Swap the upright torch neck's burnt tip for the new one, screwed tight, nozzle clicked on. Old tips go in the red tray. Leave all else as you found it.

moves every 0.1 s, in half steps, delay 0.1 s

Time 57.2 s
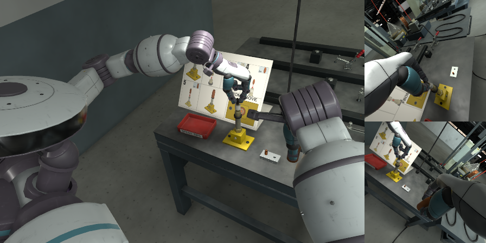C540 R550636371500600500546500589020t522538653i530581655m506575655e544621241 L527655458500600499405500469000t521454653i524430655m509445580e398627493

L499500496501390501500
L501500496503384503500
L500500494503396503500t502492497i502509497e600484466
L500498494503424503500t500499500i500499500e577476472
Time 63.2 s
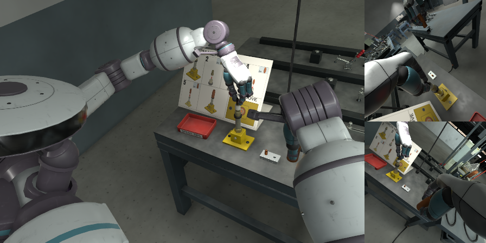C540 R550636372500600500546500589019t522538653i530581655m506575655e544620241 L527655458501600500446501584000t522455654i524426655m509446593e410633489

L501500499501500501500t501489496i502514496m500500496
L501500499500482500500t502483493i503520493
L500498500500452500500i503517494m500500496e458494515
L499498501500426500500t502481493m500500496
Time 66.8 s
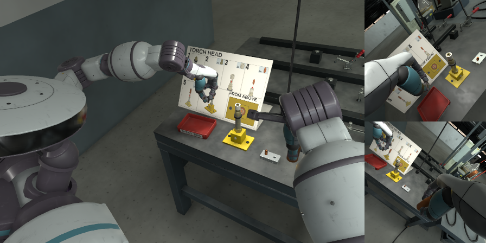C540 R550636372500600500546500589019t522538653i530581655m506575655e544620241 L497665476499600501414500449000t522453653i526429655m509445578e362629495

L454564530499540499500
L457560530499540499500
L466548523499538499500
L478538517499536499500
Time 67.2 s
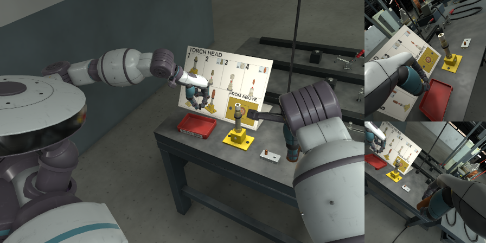C540 R550636371500600500546500589019t522538653i530581655m506575655e544620241 L488677482500600501403500474000t522453653i526429655m509445578e348629493

L482548513497524500500
L479564516
L483558509
L493538504
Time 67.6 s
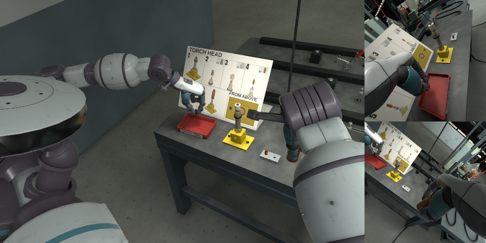C540 R550636372500600500546500589019t522538653i530581655m506575655e544620241 L484687485500600500401500488000t522453653i526429655m509445578e343632492

L500518500
Rt501511497i499489497
L500502500
hold
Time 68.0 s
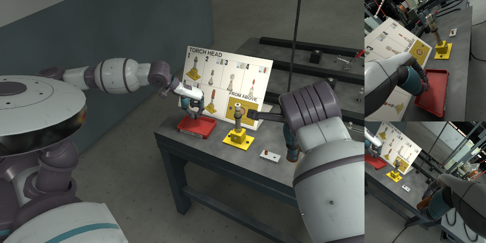C540 R550636372500600500546500589020t522538653i530581655m506575655e544620241 L484691485500600500401500487000t522453653i526429655m509445578e343632492

hold
L500508500
L500518500
L500536500e500504500
L500546500
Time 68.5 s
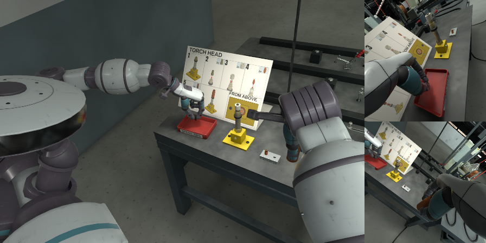C540 R550636372500600500546500589020t522538653i530581655m506575655e544620241 L484693485500600500401500487000t522453653i526429655m509445578e343633492

L500544500501500499500
L499536499
L500524500
L500516500t504487496i501513496
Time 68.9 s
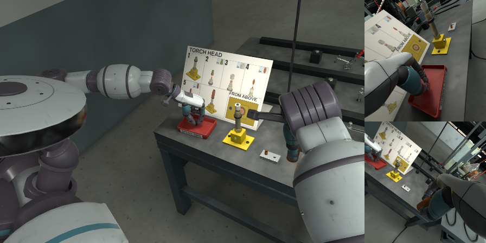C540 R550636372500600500546500589020t522538653i530581655m506575655e544620241 L484701485500600500401500487000t522453653i526429655m509445578e344635491

L500508500t501496499i500504499
Lt500501500i501500500
Li501500500
Li500499500
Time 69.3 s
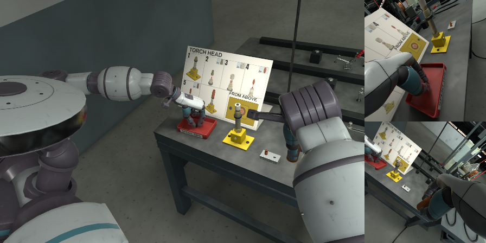C540 R550636372500600500546500589020t522538653i530581655m506575655e544620241 L484703485500600500401500487000t522455653i526428655m509445578e344635491

Lt500501500
Lt500502499i499498499
Li500498499
Lt500501500
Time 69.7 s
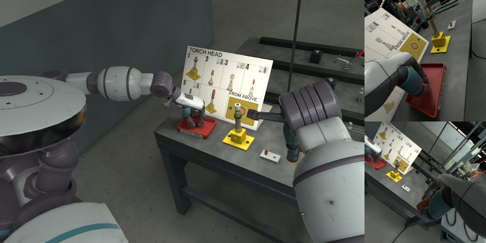C540 R550636372500600500546500589020t522538653i530581655m506575655e544620241 L484703485500600500401500487001t522457653i525426654m509445578e344635491

Lt500502501i500499501m500501505
Li499499501m500500507
Lt500502500m500500507
Li499500500m500500508
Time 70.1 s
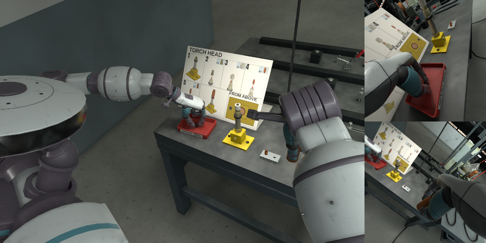C540 R550636372500600500546500589020t522538653i530581655m506575655e544620241 L484703485500600500401500487004t522459653i525424655m509445584e344635491

hold
Lm500501504
Lm500500502
L500494500t499504501i499496500m500500502
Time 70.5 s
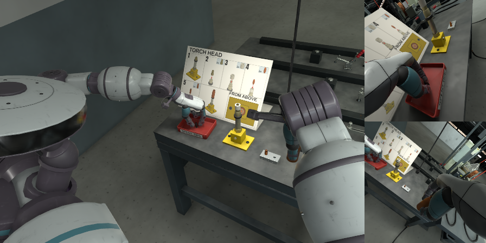C540 R550636372500600500546500589020t522538653i530581655m506575655e544620241 L484703485500600500401500487004t522460653i524424655m509446591e344635491

L500484500i499495500
L501464499t500504500
L501440496
L511428477
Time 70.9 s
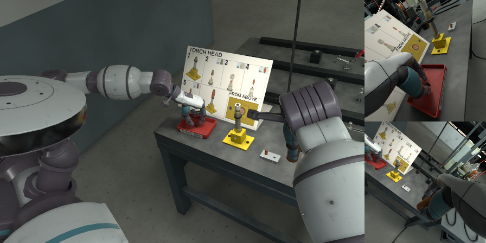C540 R550636372500600500546500589020t522538653i530581655m506575655e544620241 L484698485501600500401501487011t521464653i523420655m509446593e343634492

L525434446e530484509
L541452414
L549472400
L552486394
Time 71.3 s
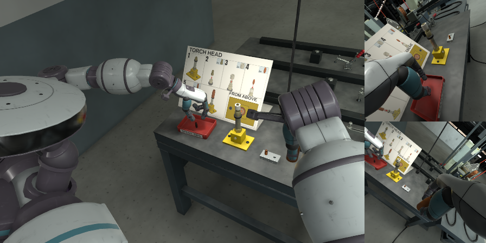C540 R550636371500600500546500589020t522538653i530581655m506575655e544621241 L489686473501600500401501487011t521464653i523420655m509446593e352633494

L551490393
L551490393e591516504
L553488393e599514501
L562490399500498500500e609516497
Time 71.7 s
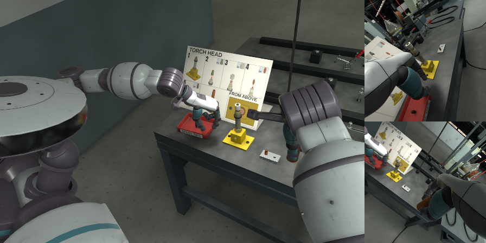C540 R550635372500600500546500589020t522538653i530581655m506575655e544620241 L500684452500600500401500487011t521464653i523420655m509446593e369637495

L572494408500494500500e621522489
L588496426500486500500e630520484
L601498445500474500500e638520475
L610500464500468500500e638516467
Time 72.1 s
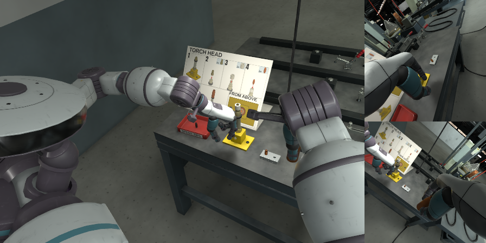C540 R550636372500600500546500589020t522538653i530581655m506575655e544621241 L515683435500600500402500481011t521465653i523420655m509446593e395641492

L616502481500466500500e631512460
L612504494501464499500e619508457
L602504498501462499500e607506456
L585514501501468499500
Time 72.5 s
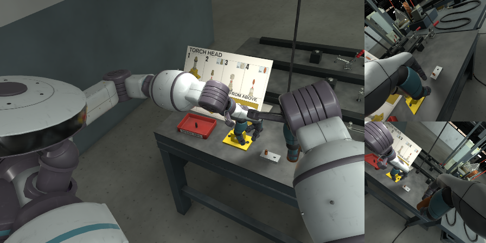C540 R550636372500600500546500589020t522538653i530581655m506575655e544621241 L537683432499600499410499457012t521465653i523420655m509446593e419643484

L567526503501480499500
L543538505
L520536502
L506526503
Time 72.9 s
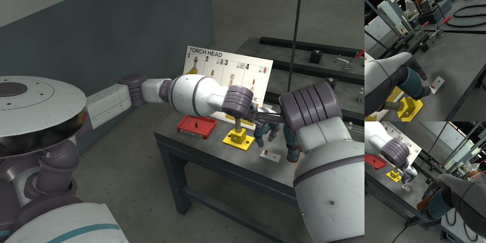C540 R550636371500600500546500589020t522538653i530581655m506575655e544620241 L550688432499600499415499447011t521465653i523420655m509446593e428646478

hold
hold
hold
hold
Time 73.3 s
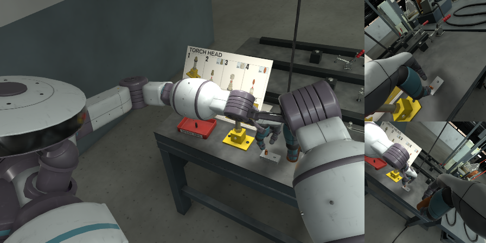C540 R550636372500600500546500589020t522538653i530581655m506575655e544620241 L550691432500600500415500447012t521465653i523420655m509446593e428647478

L497510500t500499500i500502500
L497520500500498500500t500495499i501506498m500500499
L496536499500494500500t500499500i500502500m499500500e499514496
L496546499500492500500i500501500m500500501e500518494
L497542500500490500500t501495499i501506499m500500499e501518493
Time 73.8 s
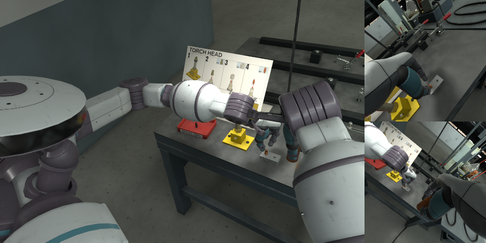C540 R550635372500600500546500589020t522538653i530581655m506575655e544620241 L549696432500600500417500445007t522462653i524423655m508446593e427650478

L500530500500492500500t500500501i500501500m501500500
Lt500499500i500501500
L500506500t500493498i501506498m500500498
Lt500499500i500498500m499500500
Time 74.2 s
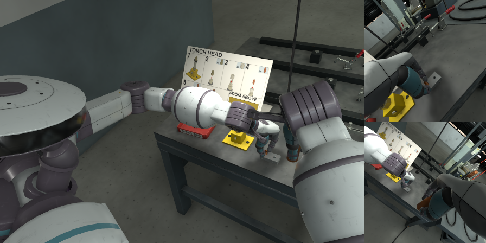C540 R550636372500600500546500589020t522538653i530581655m506575655e544620241 L549701432500600500419500441005t522461653i524425654m509446593e428652477

L500500500500498500500t500499501i500500501
Lt500501501i500498501m500500501
Lt501491498i501509498m500500498
Lt500499500i499500500m500500501
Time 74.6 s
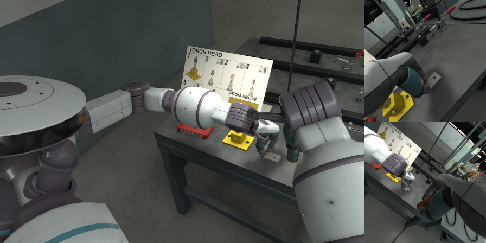C540 R550636372500600500546500589020t522538653i530581655m506575655e544620241 L549701432500600500420500441002t522458653i524427654m508446592e428652477

Li499497501m500500501
Lt500495499i501504499m500500499
Lt501486496i502513496m500501496
Lt502482494i503517494
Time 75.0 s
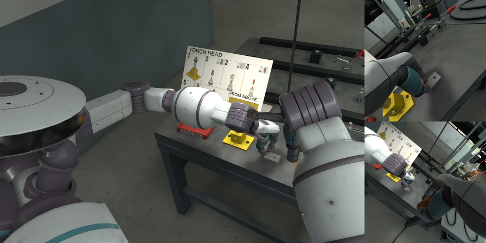C540 R550636372500600500546500589020t522538653i530581655m506575655e544620241 L549701432500600500420500441000t522455653i524428654m508446591e428652477

Lm500500496
Li503516494m500500496
Lm500500496
Lm500500496
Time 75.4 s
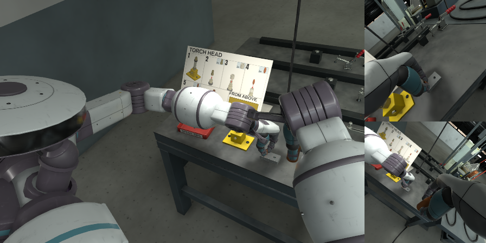C540 R550636372500600500546500589020t522538653i530581655m506575655e544620241 L549701432500600500420500441000t522453652i525429654m508446586e428652477

Lm500500496
hold
L499490501m500499497
L500478500
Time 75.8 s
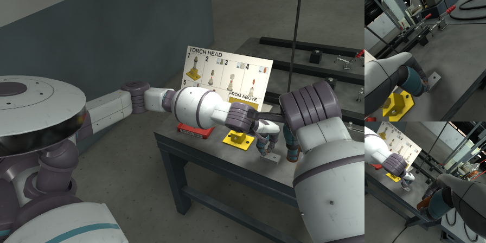C540 R550636372500600500546500589020t522538653i530581655m506575655e544620241 L549701432500600500420500441000t522453652i525429654m508446582e428652477

L500458500
L499442501m500499498
L494418506e502458513
L489400512e502444516
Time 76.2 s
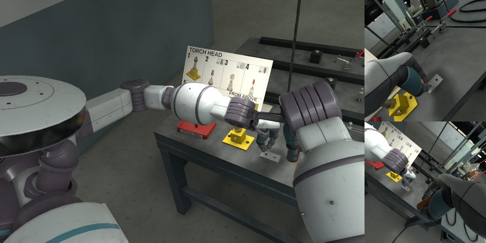C540 R550636372500600500546500589020t522538653i530581655m506575655e544620241 L549692432500600500420500441000t522453652i525429654m508444579e428647478

L482388522e490440521
L474386530e485442521
L471388533e478444523
L471388536500502500500e476444522
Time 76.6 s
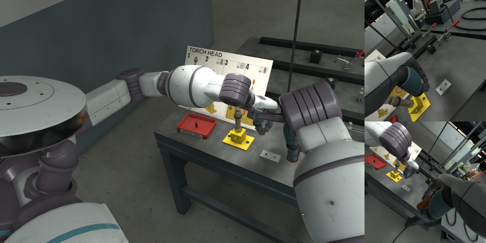C540 R550636372500600500546500589020t522538653i530581655m506575655e544620241 L545670436500600500420500441000t522453652i525429654m508444578e425635483

L472400534500506500500e472452520
L469418534501514501500e465460522
L474446530500524503500
L476470527499534501500
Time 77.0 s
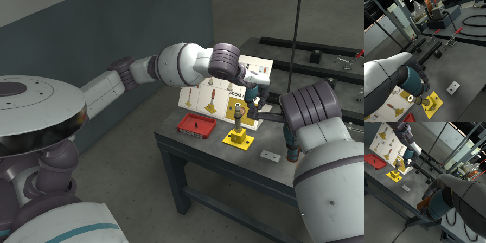C540 R550636371500600500546500589020t522538653i530581655m506575655e544621241 L539651443500600501416501446000t522453652i525429654m508444578e419627487

L479484527497540500500
Rt500510498m500498499 L476490527500542500500
L475494529500540500500
L476498527499540499500
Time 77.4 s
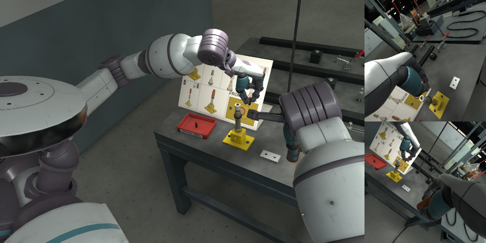C540 R550636372500600500546500589020t521538653i530581655m506575654e544621241 L534648448500600501404500471000t522453652i525429654m508444578e409628490

L478502529497540500500e449502515
L478502526497540500500e459502511
Rt502512497 L481500523500540500500
L485504519500540500500t504485495
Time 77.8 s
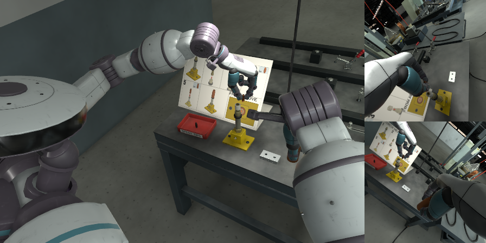C540 R550635372500600500546500589020t521538653i530580655m506575654e544620241 L530648454500600500400500498000t522453652i525429654m508444578e400629492

L488506516500534500500
L489510514497524500500
L489516512497514500500
L493520507
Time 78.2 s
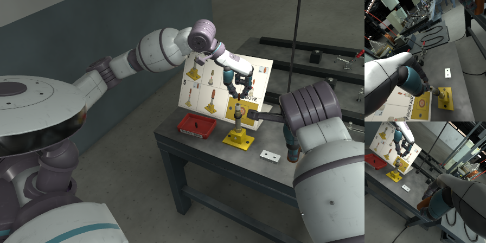C540 R550636372500600500546500589020t521538653i530580655m506575654e544620241 L527649457500600500402500519000t523454652i525429654m508444578e397631493

L496516504
hold
hold
hold
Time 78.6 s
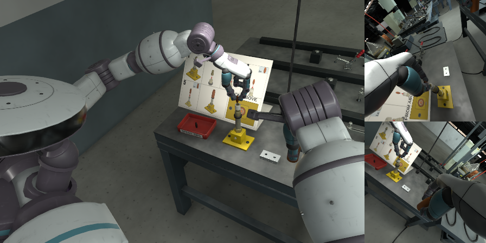C540 R550636372500600500546500589020t521538653i530580655m506575654e544620241 L527652458500600500402500520000t523454652i525429654m508444578e396632493

L501504499
L501510499
L501512499
L501510499
Rt503512497 L500510500
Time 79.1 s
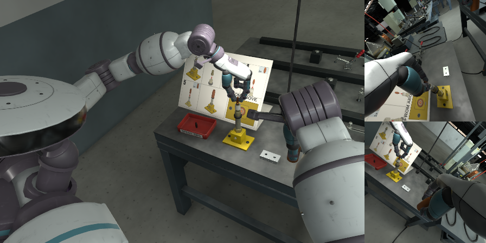C540 R550636372500600500546500589020t521538653i530580655m506575654e544620241 L527654457500600500402500520000t523454652i525429654m508444578e396633493

L500510500
L500506500500510500500
L501504499501522501500
L501504499501536501500e510500498
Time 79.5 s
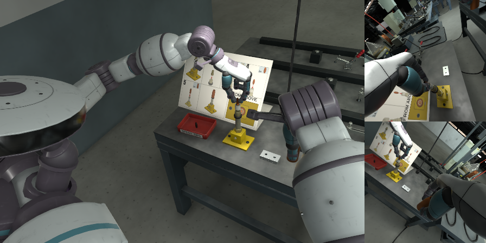C540 R550635372500600500546500589020t522538653i530581655m506574654e544620241 L527655457500600500403500524000t523454652i525430654m508444578e397634493

L500504500500550500500
L501504501500570500500
L501504501499582501500
L503504500499570501500
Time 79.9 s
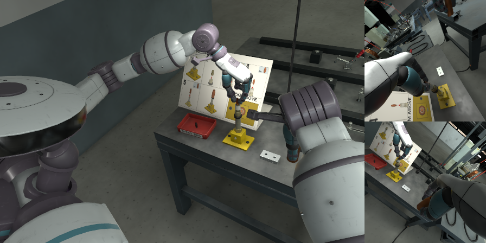C540 R550635371500600500546500589020t522538653i530581655m506574654e544620241 L527655457501600501419500559000t523454653i525430654m508444578e403636491

L501504501499546501500
L500500500501522501500
L500498500
L500496500
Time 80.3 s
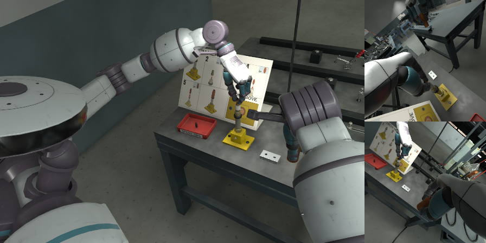C540 R550636371500600500546500589020t522538653i530581655m506574654e544621241 L527655457501600500439500579000t524454653i525430654m508444578e408636489

L500494500499500501500
hold
hold
L500498500500508500500t501484494e503492500
